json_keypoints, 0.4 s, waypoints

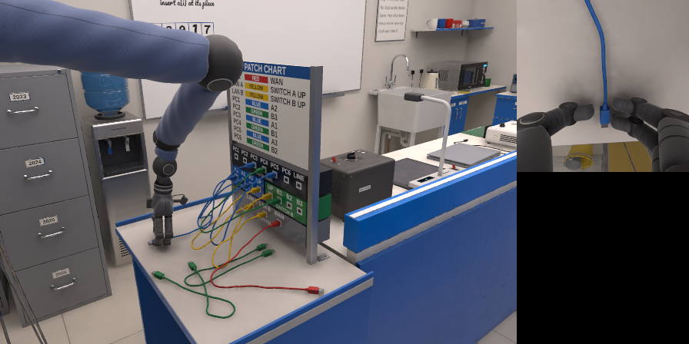R 580 81 809, -17 5 -98, -22 -98 -1, 24, tips 0 -24 159, 15 23 160, -15 23 160. Base. Camera 182 -1051 1464, 55 76 -34, 80 -59 -2
{"arm": {"points": [599.9, 74.7, 927.3, 584.8, 102.5, 809.5, 575.0, 59.2, 808.9], "thumb": [0.0, -24.4, 158.9], "index": [15.2, 22.5, 160.0], "middle": [-15.2, 22.7, 159.9]}, "base": [0.0, 0.0, 0.000]}

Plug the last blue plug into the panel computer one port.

{"arm": {"points": [604.0, 69.5, 923.1, 584.4, 102.5, 807.2, 574.5, 58.9, 805.1], "index": [15.2, 22.3, 160.8], "middle": [-15.2, 22.9, 159.9]}, "base": [0.1, 0.0, 0.000]}
